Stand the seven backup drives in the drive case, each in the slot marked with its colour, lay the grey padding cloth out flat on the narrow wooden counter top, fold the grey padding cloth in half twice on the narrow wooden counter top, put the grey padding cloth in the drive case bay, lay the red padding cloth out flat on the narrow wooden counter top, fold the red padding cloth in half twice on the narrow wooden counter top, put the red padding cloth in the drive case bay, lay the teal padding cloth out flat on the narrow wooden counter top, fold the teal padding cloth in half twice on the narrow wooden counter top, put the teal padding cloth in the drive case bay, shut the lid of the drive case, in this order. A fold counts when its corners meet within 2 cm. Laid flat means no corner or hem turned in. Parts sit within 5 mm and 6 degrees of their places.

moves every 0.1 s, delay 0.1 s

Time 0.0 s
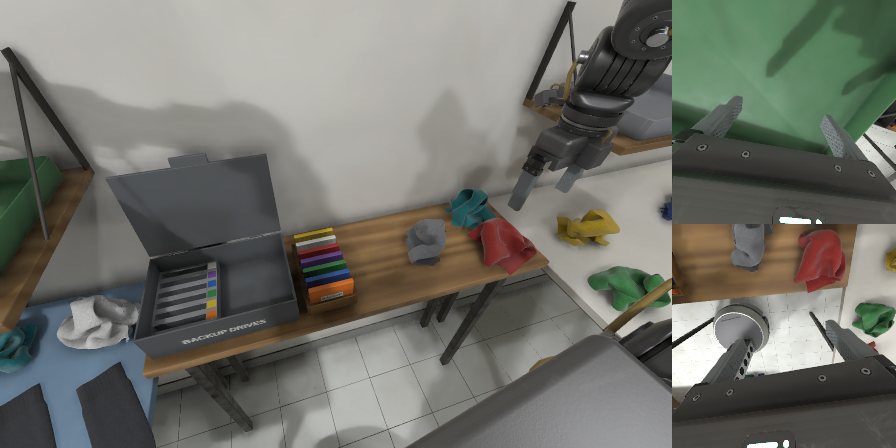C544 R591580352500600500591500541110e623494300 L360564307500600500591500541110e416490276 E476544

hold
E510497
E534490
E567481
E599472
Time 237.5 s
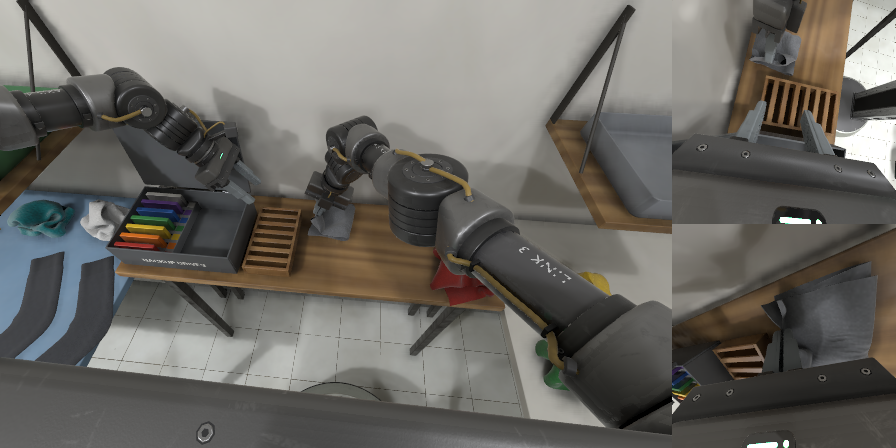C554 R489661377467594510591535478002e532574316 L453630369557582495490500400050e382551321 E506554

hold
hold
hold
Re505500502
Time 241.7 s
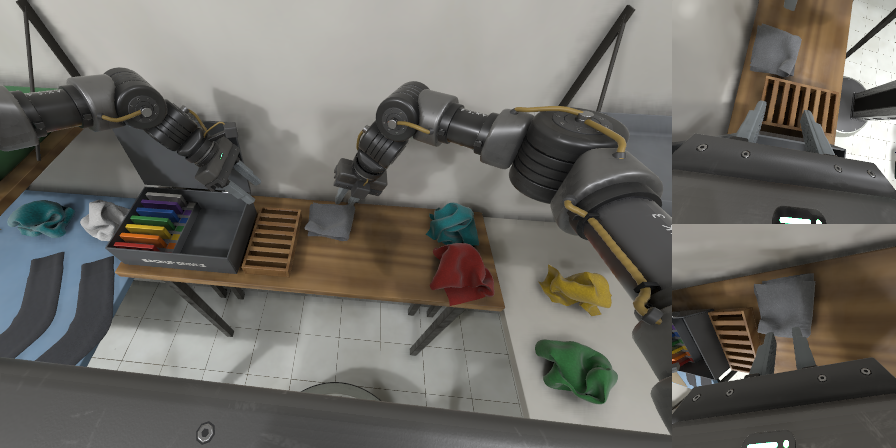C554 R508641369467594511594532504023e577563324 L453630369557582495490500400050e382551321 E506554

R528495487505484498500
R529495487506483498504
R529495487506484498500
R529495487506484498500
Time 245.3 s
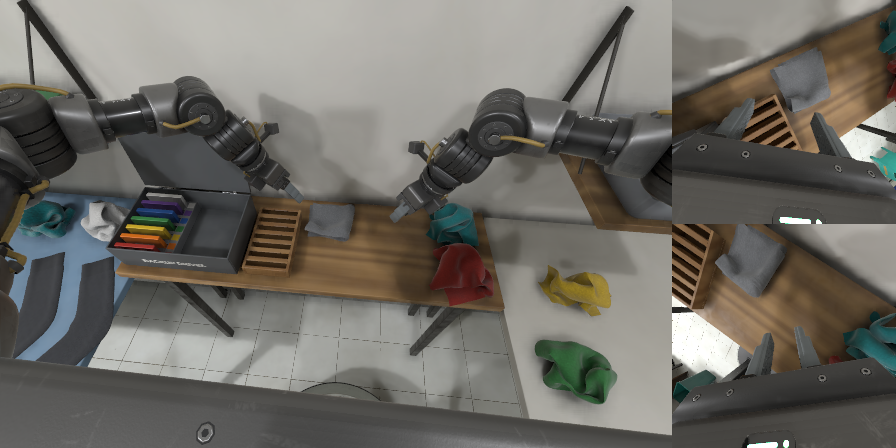C554 R538636355467594512575518563030e611556315 L473638375540591513572477435083e397559329 E506554

L512505503494484503503
L512504503494484502500
L512505503495484502504
L512505503495484503500
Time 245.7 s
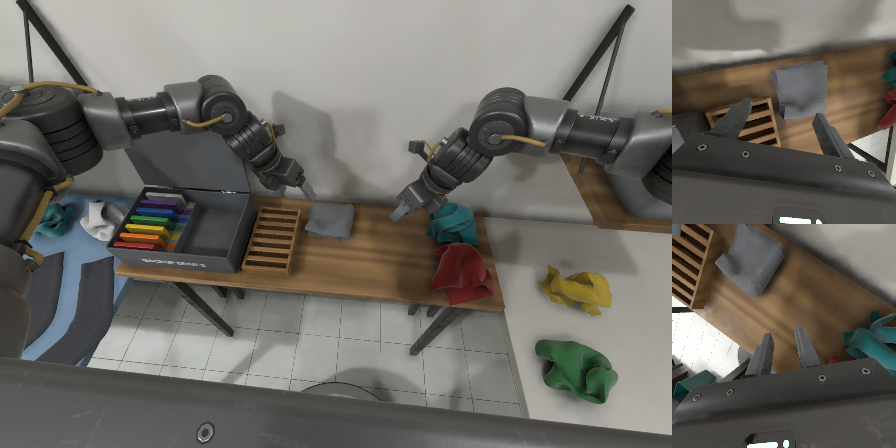C554 R538635355467594512575518563030e611555315 L478640376534593514586475455090e404560332 E506554

L512505503495484503500
L512505503495486503500
L512507503496488502500
L512511505497491501500
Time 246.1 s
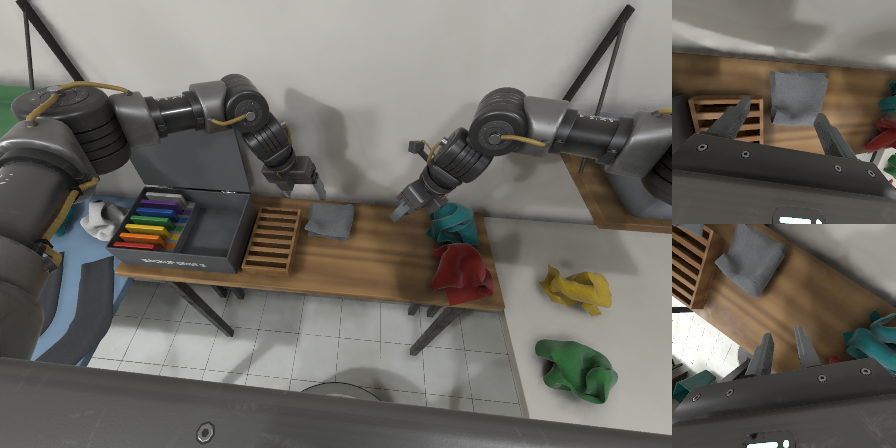C554 R538635355467594512575518563030e611555315 L482642377527595514594476476090e413561335 E506554

L512514506498494501500
L512516507
L512517508
L510518507
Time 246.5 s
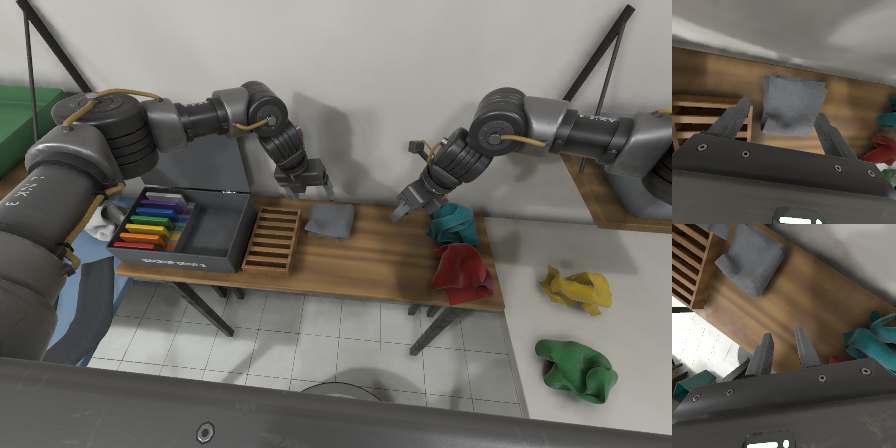C554 R538635355467594512575518563030e611555315 L487648380525596513596477484090e421564336 E506554

L507518505
L504517503
L502516502e506506499
L501516500
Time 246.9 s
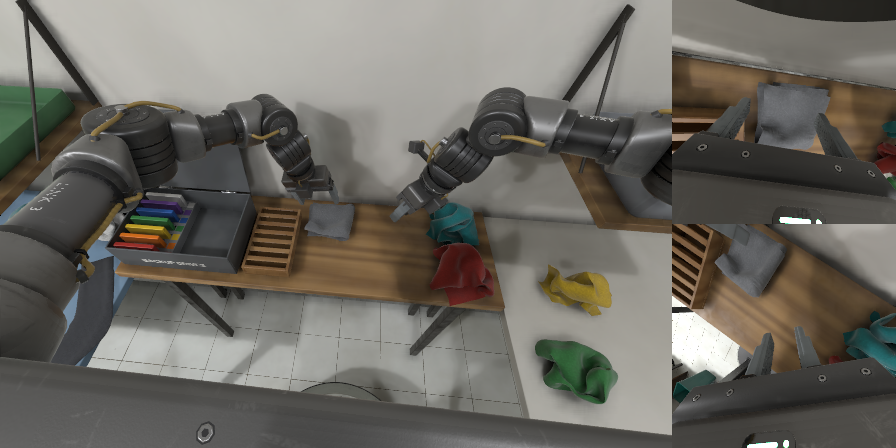C554 R538635355467594512575518563030e611555315 L490656382525596513596477484090e427569336 E506554

L500515500
L500515500
L500514500
L500511499
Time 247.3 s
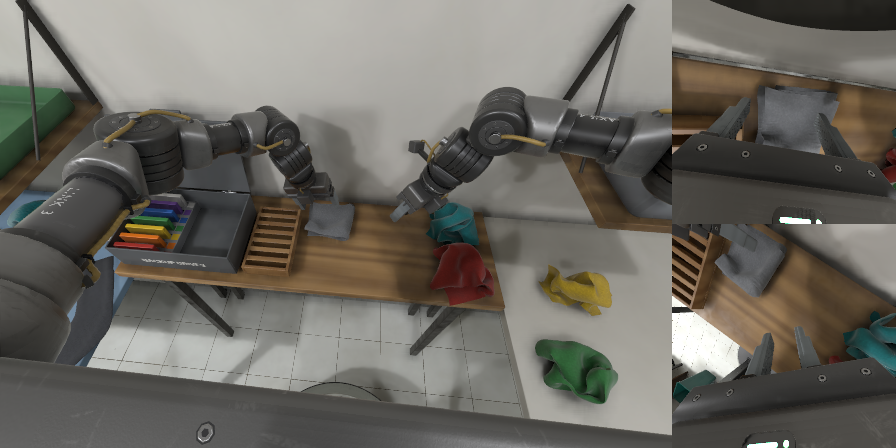C554 R538635355467594512575518563030e611555315 L490662382525596513596477484090e429572336 E506554

L500507500
L500503500
hold
hold
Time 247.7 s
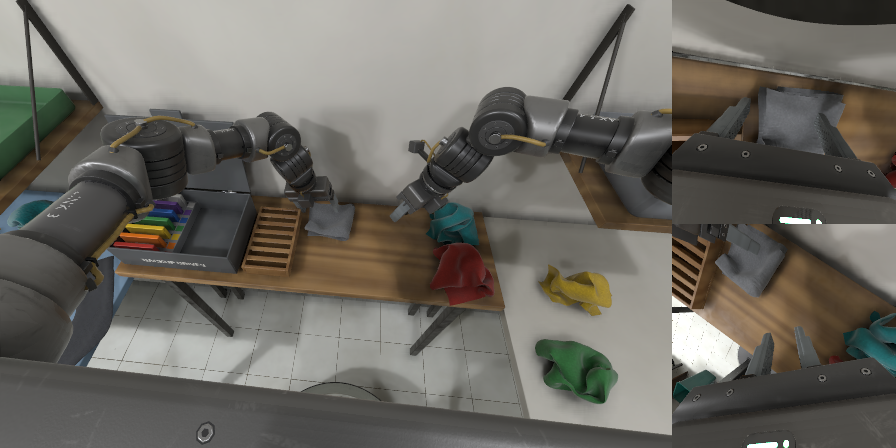C554 R538635355467594512575518563030e611555315 L490664382525596513596477483090e430574336 E506554

L501501500
L503501499
L505501499
L508501499
L509501499
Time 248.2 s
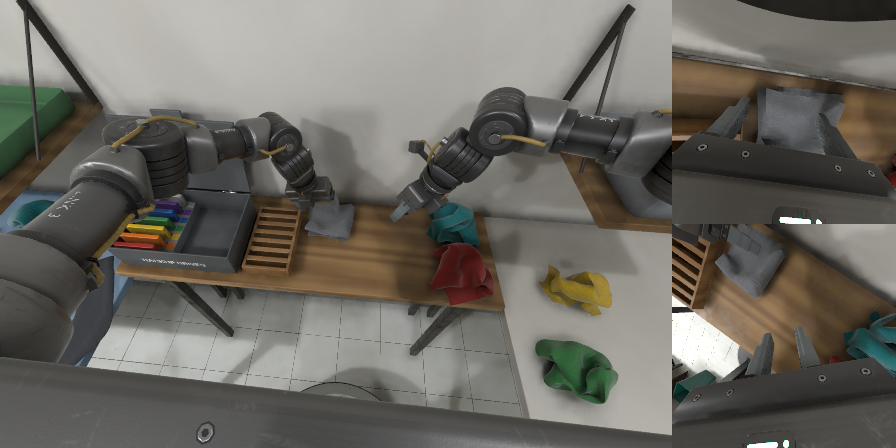C554 R538635355467594512575518563030e611555315 L491664382524596513596478483090e431574336 E506554

L509501499
L509501499
L509501499
L508501499
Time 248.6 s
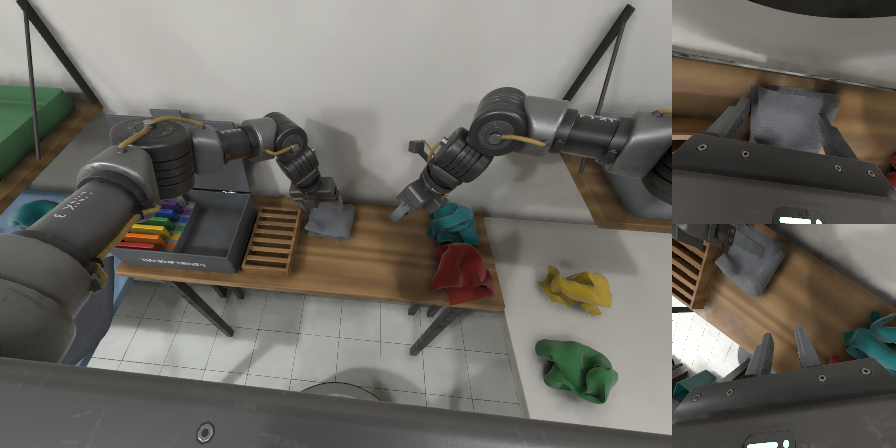C554 R538635355467594512575518563030e611555315 L494664381524596513596478484090e434574336 E506554

L508501499
L508501499
R500500500 L508501499
L507501499
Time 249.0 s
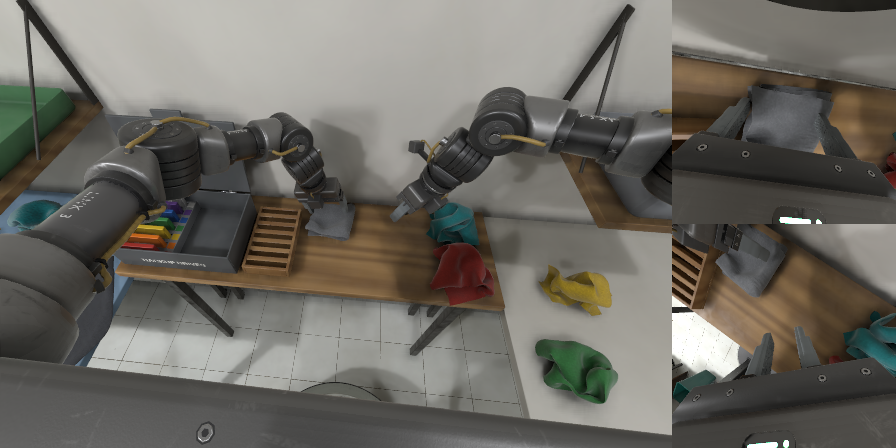C554 R538635355467594512575518563030e611555315 L496664381524596513596478484090e436574336 E506554

L506501499
hold
L502501500
hold
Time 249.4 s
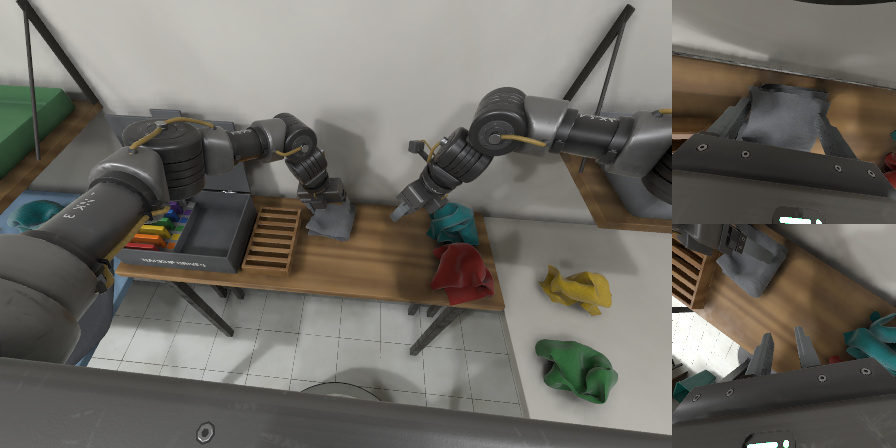C554 R538635355467594512575518563030e611555315 L498664381525596513596478483090e437574336 E506554

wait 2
L499501500
L497501501
L494501501
L490500502
L487500502
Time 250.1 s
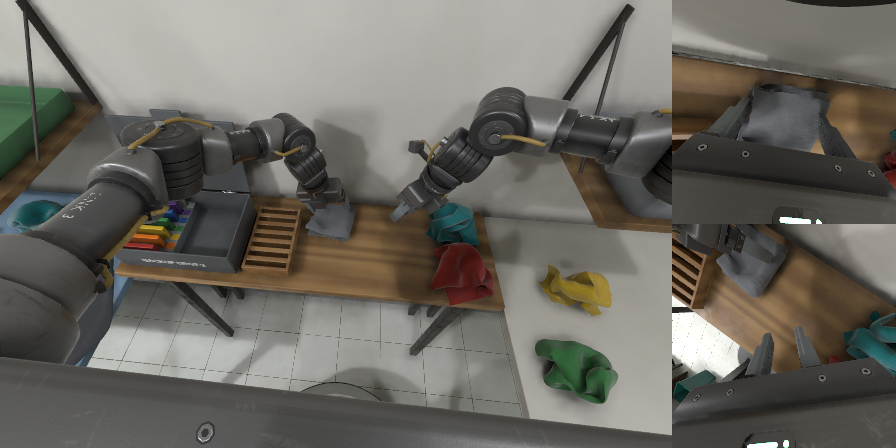C554 R538635355467594512575518563030e611555315 L498664381525596513596477483089e436575336 E506554

L486499502
R499500500 L487496501
L490491500
L494485499e489488502
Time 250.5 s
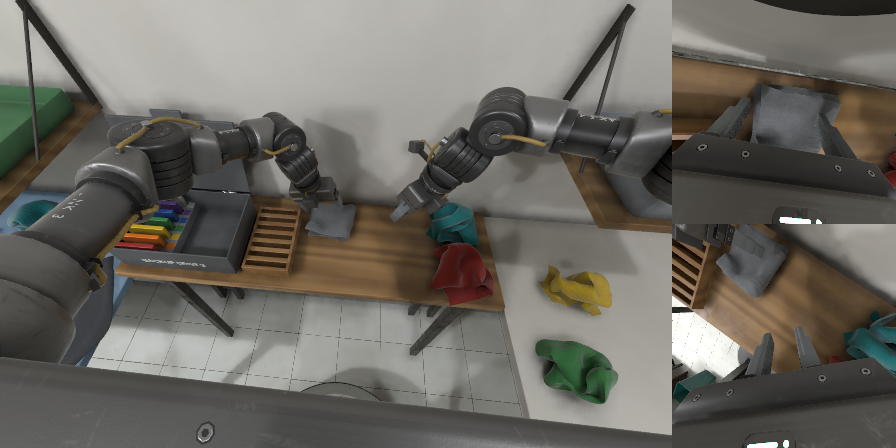C554 R538635355467594512575518563030e611555315 L493664381525596513596477483090e432574335 E506554

L496481498
L497478497
L496479496500501500496
L495481497501502500500
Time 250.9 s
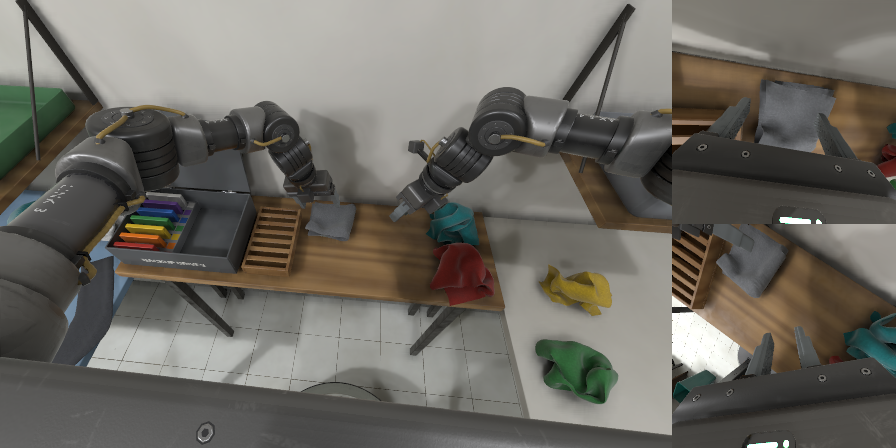C554 R538635355467594512575518563030e611555315 L490657381525596513596477483090e427569336 E506554

L495486498503505500492
L494491499505509501500
L493496499507512501497
L491499500508513501500
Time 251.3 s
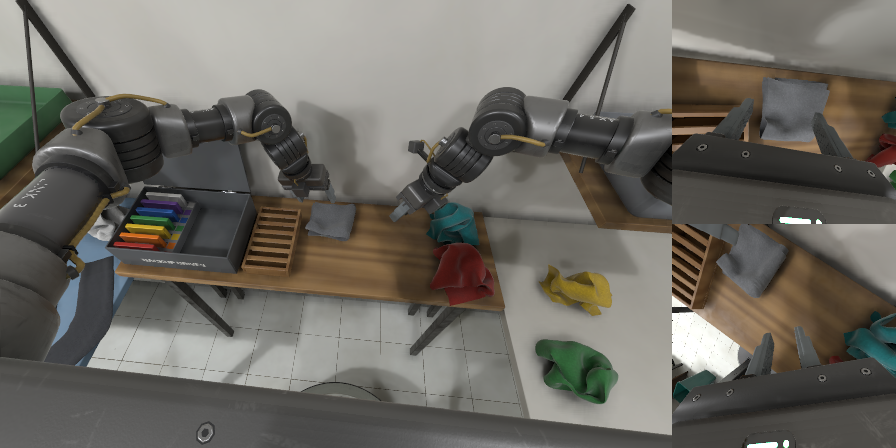C554 R538635355467594512575518563030e611555315 L489650380526595515595478476082e422566336 E506554

L491500500509514500496
L491500500509514501500
L491500499509515501496e482495496
L492500500509515501500
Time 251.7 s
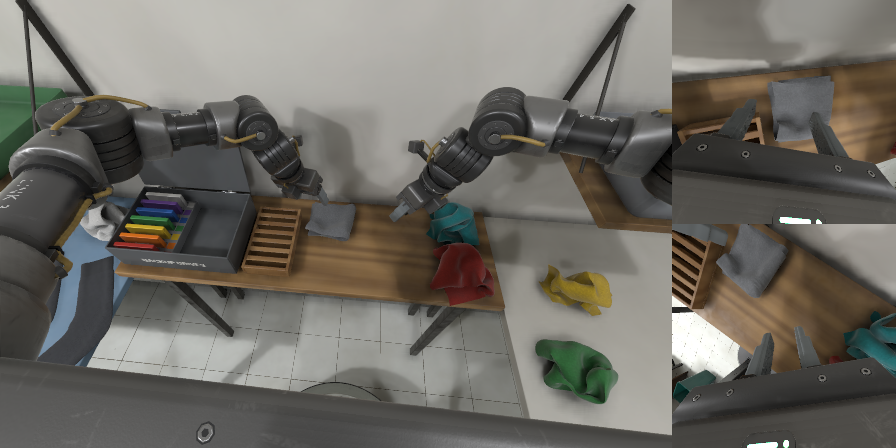C554 R538635355467594512575518563030e611555315 L485650380528593522588484456075e415565335 E506554

R501500500 L492500500509515501496
L492500500509514501500
L491500500510514500497
L491500500510514500500
